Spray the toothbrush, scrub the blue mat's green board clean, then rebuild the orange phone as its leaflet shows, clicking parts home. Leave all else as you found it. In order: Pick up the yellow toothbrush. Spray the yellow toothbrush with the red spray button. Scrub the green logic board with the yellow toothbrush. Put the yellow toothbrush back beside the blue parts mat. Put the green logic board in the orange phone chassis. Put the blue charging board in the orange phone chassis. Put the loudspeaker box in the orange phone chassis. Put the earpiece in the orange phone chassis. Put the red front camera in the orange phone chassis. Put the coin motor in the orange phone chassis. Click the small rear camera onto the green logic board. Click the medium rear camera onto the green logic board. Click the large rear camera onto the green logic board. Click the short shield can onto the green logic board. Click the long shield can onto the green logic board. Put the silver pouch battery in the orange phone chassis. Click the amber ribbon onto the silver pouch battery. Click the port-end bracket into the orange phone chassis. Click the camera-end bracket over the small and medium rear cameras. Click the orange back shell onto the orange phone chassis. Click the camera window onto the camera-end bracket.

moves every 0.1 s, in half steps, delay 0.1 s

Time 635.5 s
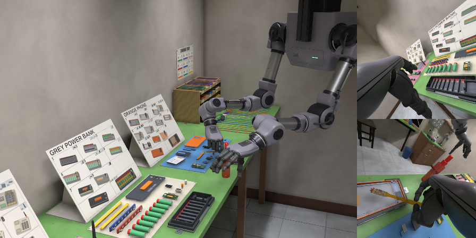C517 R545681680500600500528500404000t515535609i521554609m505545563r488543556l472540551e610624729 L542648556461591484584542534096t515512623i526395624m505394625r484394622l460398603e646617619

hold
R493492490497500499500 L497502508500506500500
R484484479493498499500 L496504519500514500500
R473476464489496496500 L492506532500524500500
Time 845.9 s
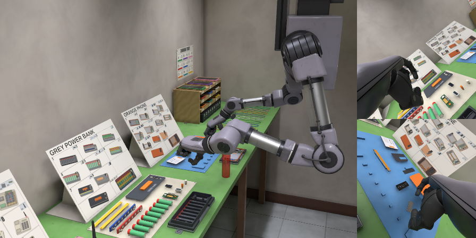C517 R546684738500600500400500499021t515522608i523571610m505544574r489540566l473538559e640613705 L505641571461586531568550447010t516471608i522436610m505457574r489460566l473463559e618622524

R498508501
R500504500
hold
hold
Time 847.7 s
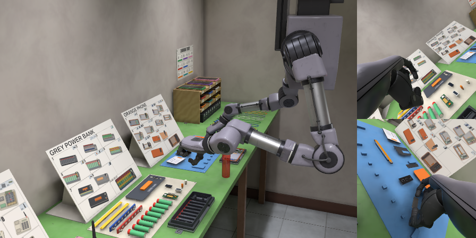C517 R546693738500600500400500498015t515526608i523567609m505544574r489540566l473538559e635616702 L505641571461587531568550447010t516471608i522436610m505457574r489460566l473463559e618622524

Rt500498500i500500501
Rt501501499i500498499m500500499r500501498l500500499
Rt501503499i500497499m500500497r500500497l500500497
Ri500496499r500500497
Rm500500497r500500497l500500497
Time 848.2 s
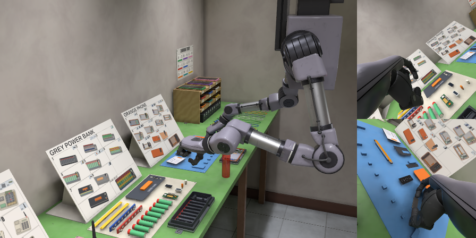C517 R546693738500600500400500498014t516526608i523565609m505544573r489540565l473538558e635616702 L505641571461586531568550447010t516471608i522436610m505457574r489460566l473463559e618622524

Rm500500497r500500497l500500498
Rt500504499m500500497r500500497l500500498
Rm500500497r500500497l500501498
hold
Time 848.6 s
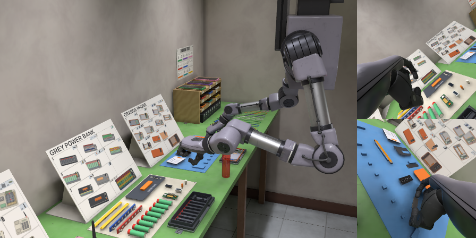C517 R546693738500600500400500498014t516526608i523565609m505544569r489540561l473538555e635616702 L505641571461586531568550447010t516471608i522436610m505457574r489460566l473463559e618622524

R502494499m500500497r500501498l500501498
R502476499
R507458490500504500500
R515446476500512500500m500501499r500501499l500501499
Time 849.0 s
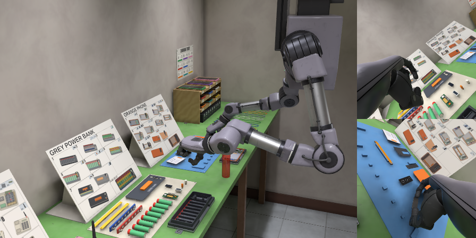C517 R546691738500600500400500498014t515526608i522565610m505544566r488541558l473539553e637615703 L505641571461587531568550447010t516471608i522436610m505457574r489460566l473463559e618622524

R529458457498522501500
R538480444498530501500
R543498435500532500500
R544504432500534500500
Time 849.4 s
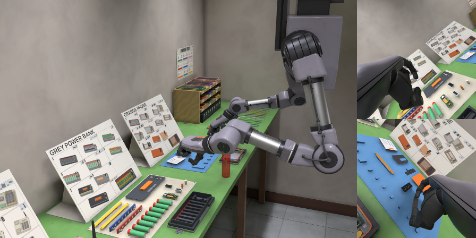C517 R551682730500600500401500512014t515526608i522565610m505545565r488542557l472540552e649614700 L505641571461586531568550447010t516471608i522436610m505457574r489460566l473463559e618622524

R545504434500534500500
R544502437500532500500
R544504437500532500500
R539506441500530500500
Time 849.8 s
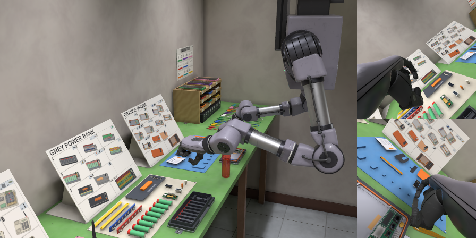C517 R561682716500600500407500536014t515526608i522565610m505545565r488542557l472540552e659617683 L505641571461587531568550447010t516471608i522436610m505457574r489460566l473463559e618622524

R530510454500524500500
R518516472500514500500
R510518487500506500500
R503514497500502500500
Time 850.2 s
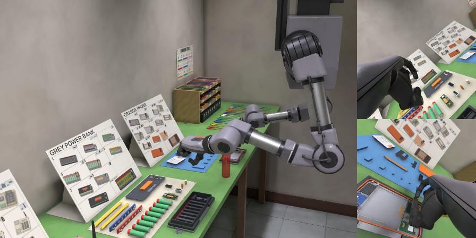C517 R567685706500600500414500552014t515526608i522565610m505545565r488542557l472540552e663619668 L505641571461587531568550447010t516471608i522436610m505457574r489460566l473463559e618622524

R501508497
R500504500
hold
hold
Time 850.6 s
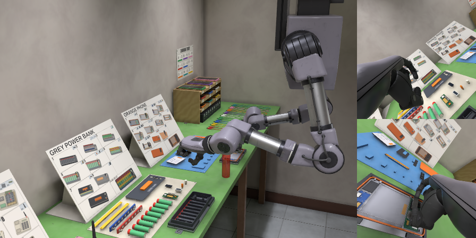C517 R568687706500600500415500553014t515526608i522565610m505545565r488542557l472540552e663619666 L505641571461587531568550447010t516471608i522436610m505457574r489460566l473463559e618622524

hold
R500506500
R500512500
R498510501
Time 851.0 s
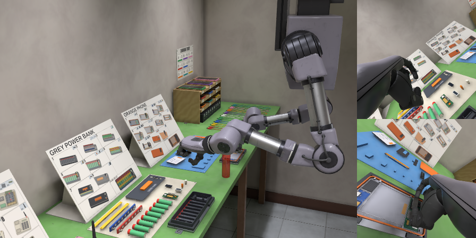C517 R568688706500600500415500553014t515526608i522565610m505545565r488542557l472540552e663619666 L505641571461587531568550447010t516471608i522436610m505457574r489460566l473463559e618622524

R498504501
R501502502
hold
hold
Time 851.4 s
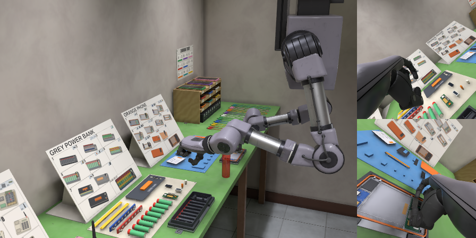C517 R567688706500600500415500553014t515526608i522565610m505545565r488542557l472540552e662619666 L505641571461587531568550447010t516471608i522436610m505457574r489460566l473463559e618622524

hold
Rt501502499i500498499
Rt499500500i500499500
Rt500499500i500501500
hold
Rt500498500i500502500
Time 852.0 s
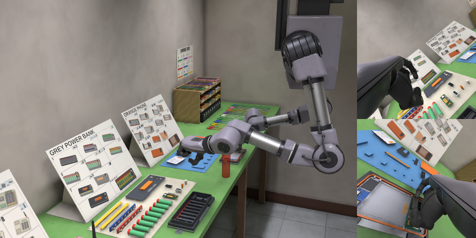C517 R568689706500600500415500553014t515526608i522565610m505545565r488542557l472540552e662619666 L505641571461587531568550447010t516471608i522436610m505457574r489460566l473463559e618622524

Rt500496500i500505500m500499505r500499504l500499504
Rt500497500m500500506r500499505l501498505
Rm500500506r500499506l500498505
Rm500500505r500499505l500499504
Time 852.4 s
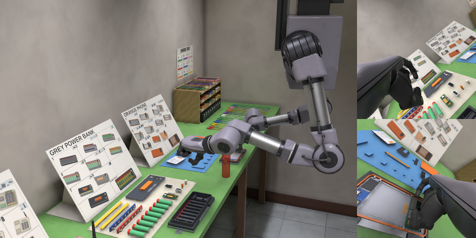C517 R568689706500600500415500553020t515522608i523569610m505544569r489541560l473538555e662619666 L505641571461587531568550447010t516471608i522436610m505457574r489460566l473463559e618622524

hold
R500498500
R500496500r500500501l500500501
R500492500m500500501
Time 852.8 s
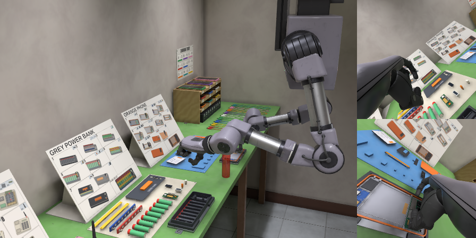C517 R568688706500600500415500553020t515522608i523570610m505544573r489540565l473537559e662619666 L505641571461587531568550447010t516471608i522436610m505457574r489460566l473463559e618622524

R500490500
R500492500
hold
hold
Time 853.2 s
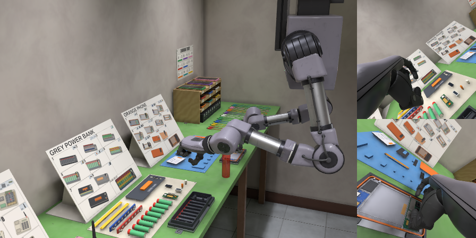C517 R568687706500600500415500553020t515522608i523570610m505544574r489540566l473537559e663619667 L505641571461587531568550447010t516471608i522436610m505457574r489460566l473463559e618622524

hold
Rt501504500i500496500
Rt501505500i500495500
Ri499495500
Ri500495500
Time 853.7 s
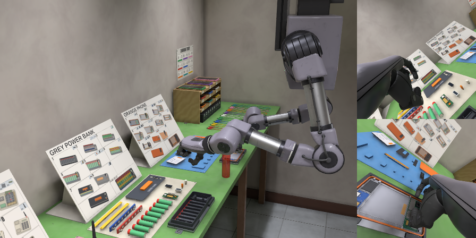C517 R568687706500600500415500553015t516525608i523566610m505544574r489540566l473537559e663619667 L505641571461587531568550447010t516471608i522436610m505457574r489460566l473463559e618622524

Rt500501500i500495500
Rt500502500i500495500
Rt500503500i500495500
Rt500504500i500495500
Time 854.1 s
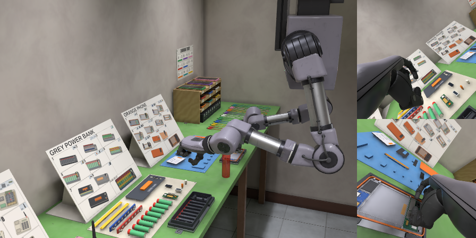C517 R568687706500600500415500553009t516528608i522560610m505544574r489540566l473537559e663619667 L505641571461587531568550447010t516471608i522436610m505457574r489460566l473463559e618622524

Rt500504500i500495500
Rt500504500i500495500
Rt500504500i500495500
Rt500504500i500495500
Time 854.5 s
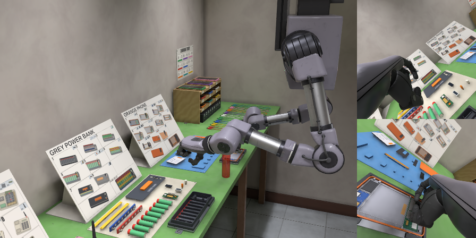C517 R568687706500600500415500553001t516532608i521554610m505544574r489540566l473537559e663619667 L505641571461587531568550447010t516471608i522436610m505457574r489460566l473463559e618622524

Rt500504500
Rt500504500
Rt500505500
Rt500505500
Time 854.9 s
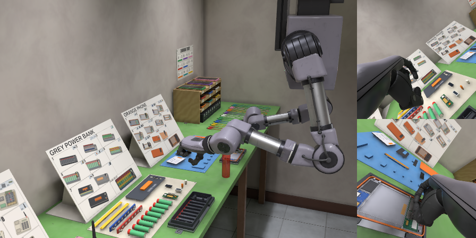C517 R568687706500600500415500553000t516537609i521550610m505544574r489540566l473537559e663619667 L505641571461587531568550447010t516471608i522436610m505457574r489460566l473463559e618622524

R500502500t500505500
Rt500501499i500498499
R499502498t500502498i500496498m500500497r500500498l500500498
R499502498r500500497
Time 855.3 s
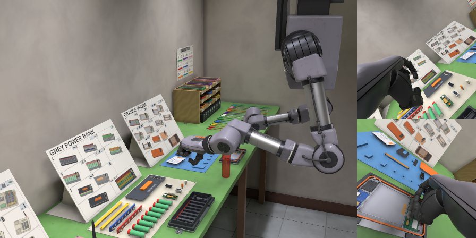C517 R568687706500600500415500553000t516540609i521550610m505544574r489540566l473537559e663619667 L505641571461587531568550447010t516471608i522436610m505457574r489460566l473463559e618622524

Ri500497498m500500497r500500497l500500497
Rm500500497r500500497
R498502501m500500497r500501498l500501498
Rr500501498
R500500500l500501499
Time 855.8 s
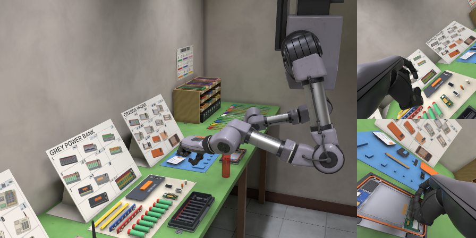C517 R568687706500600500415500553000t515539608i521549610m505544570r489540562l473537556e663619666 L505641571461587531568550447010t516471608i522436610m505457574r489460566l473463559e618622524

hold
R503504501
R500510500
R500512500
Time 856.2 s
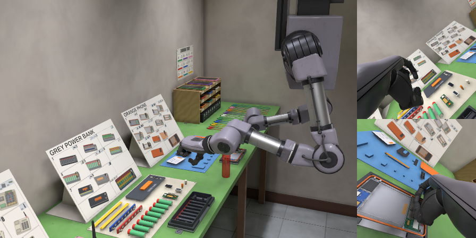C517 R568688706500600500415500553000t515539608i521549610m505544569r488541560l473539555e663619666 L505641571461587531568550447010t516471608i522436610m505457574r489460566l473463559e618622524

R500514500
R500512500i500498499
R500512500t501505498i500496497
R502514499t502510496i500492495m500500499
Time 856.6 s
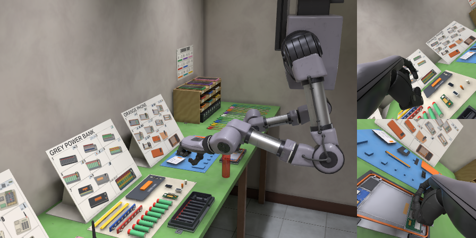C517 R567690706499600500415499553000t515539607i521549609m505544569r488541560l473539555e662620666 L505641571461586531568550447010t516471608i522436610m505457574r489460566l473463559e618622524

Rt502514494i499489492m500500497r500501498l500501498
Rr500501497
Ri499490493m500500497l500501498
Rm500501497r500501498l500501498
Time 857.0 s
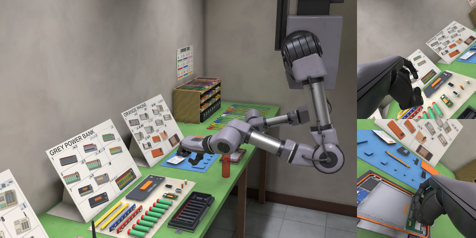C517 R567690706499600500415499552000t514541607i521548608m505544566r488542558l472540553e662620666 L505641571461586531568550447010t516471608i522436610m505457574r489460566l473463559e618622524

R504514498r500501498
R504516498
R504518498l500500499
hold
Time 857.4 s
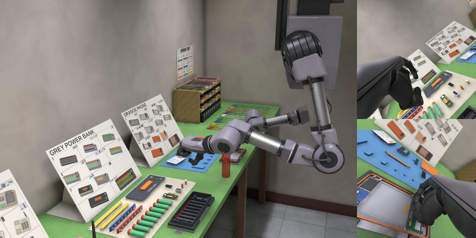C517 R567690706499600501415499552000t514541606i521548608m505545563r488543556l472540552e662620666 L505641571461586531568550447010t516471608i522436610m505457574r489460566l473463559e618622524

hold
R505506498
R505496498
R504488498
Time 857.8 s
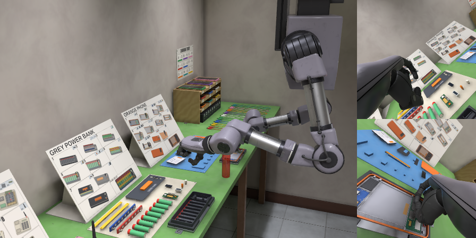C517 R567690706499600500415499553000t514542607i521548608m505545563r488543556l472540551e662620666 L505641571461586531568550447010t516471608i522436610m505457574r489460566l473463559e618622524

R502484499
R500488500
R500494500
hold
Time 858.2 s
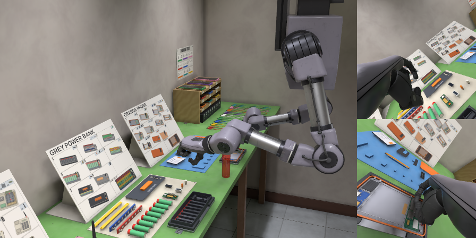C517 R568687706500600500415500553000t514542607i521548608m505545563r488543556l472540551e663619666 L505641571461586531568550447010t516471608i522436610m505457574r489460566l473463559e618622524

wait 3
Rt503505497i500495496m500501497r500501498l500501498
Rt502500500i500500499
Rt501498500i500501500m500500499r500500499l500500499
R500496500t501495501i501505501m500499503r500499502l500499502
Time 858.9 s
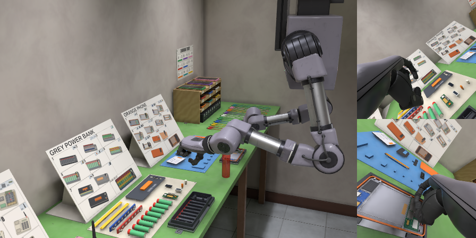C517 R568687706500600500415500553000t514541607i521549608m505546561r488544554l472541549e663619666 L505641571461587531568550447010t516471608i522436610m505457574r489460566l473463559e618622524

R500490500t500487501i501514502m500498508r500499506l501497505
R500486500t500483501i502520501m500498511r500498508l501497508
R500482500t500485501i502517500m500501508l500499506
R501478502t501492500m500500506r500499505l500499505
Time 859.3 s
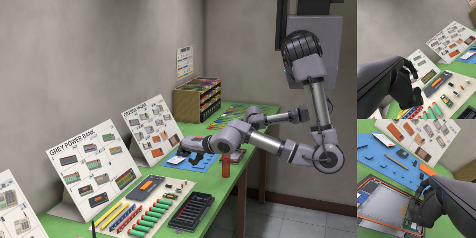C517 R568685706500600500415500553009t514529608i522563610m505543568r488542560l473538554e663619667 L505641571461587531568550447010t516471608i522436610m505457574r489460566l473463559e618622524

R504480505i500503500r500499504l500500503
R504490505
R504502505
R502506504t500501500i500499500
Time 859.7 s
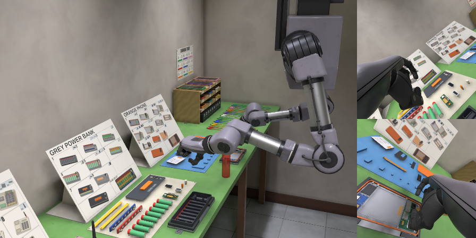C517 R568682707500600500415500553021t515521608i523572610m505543574r489540566l473538559e665618668 L505641571461587531568550447010t516471608i522436610m505457574r489460566l473463559e618622524

R501508502
R500506500
hold
hold
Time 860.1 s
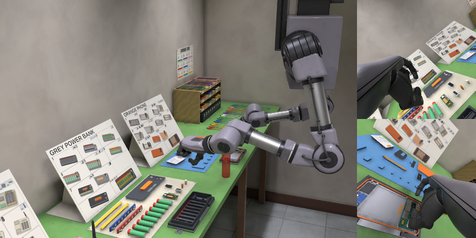C517 R568683707500600500415500553020t515522608i523571610m505543574r489540566l473538560e665618669 L505641571461587531568550447010t516471608i522436610m505457574r489460566l473463559e618622524

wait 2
R498516496500496500500
R497530493500492500500
R497530493500492500500
R497522497
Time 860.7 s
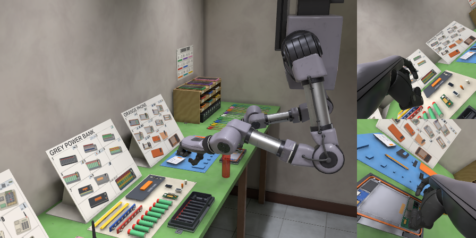C517 R568686706500600500413500550020t515522608i523571610m505543574r489540566l473538560e664618668 L505641571461587531568550447010t516471608i522436610m505457574r489460566l473463559e618622524

R497514499500498500500
R499508498
R502506499
hold
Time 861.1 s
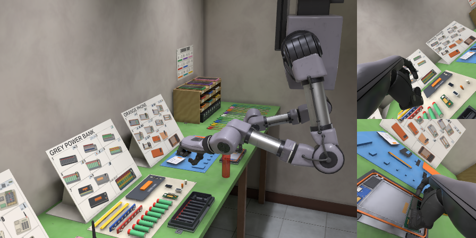C517 R567689706500600500412500548020t515522608i523570609m505543574r489540566l473538560e663619667 L505641571461586531568550447010t516471608i522436610m505457574r489460566l473463559e618622524

hold
Rt500502500i500498501
Rt500504500i500496501
hold
Rt500503500i500496501
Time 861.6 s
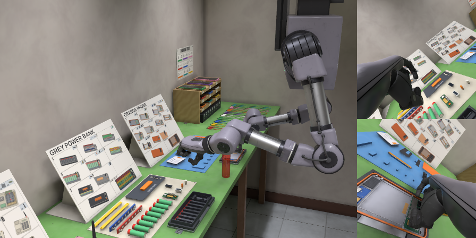C517 R567689706499600500412499548016t515525609i523567609m505543574r489540566l473538560e663619667 L505641571461586531568550447010t516471608i522436610m505457574r489460566l473463559e618622524

Rt500502500i500496501
Rt500502500i500496501
Rt500502500i500496501
Rt500503500i500496501
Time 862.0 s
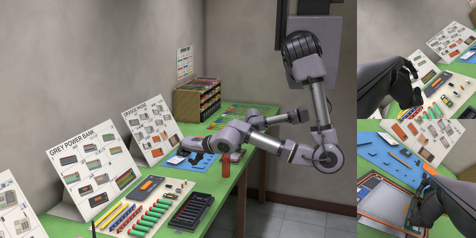C517 R567689706499600500412499548011t516528609i522563609m505543574r489540566l473538560e663619667 L505641571461586531568550447010t516471608i522436610m505457574r489460566l473463559e618622524

Rt500503500i500496501
Rt500504500i500496501
Rt500504500i500495501
Rt500504500i500495500
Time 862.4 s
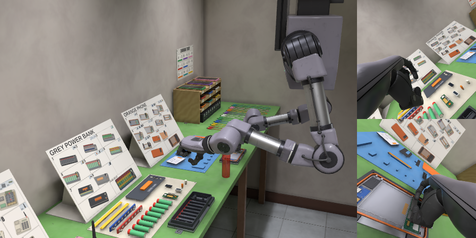C517 R567689706499600500412499548005t516531609i522559609m505543574r489540566l473538560e663619667 L505641571461586531568550447010t516471608i522436610m505457574r489460566l473463559e618622524

Rt500503500i500495500
Rt500503500i500495500
Rt500503500i500496500
Rt500504500
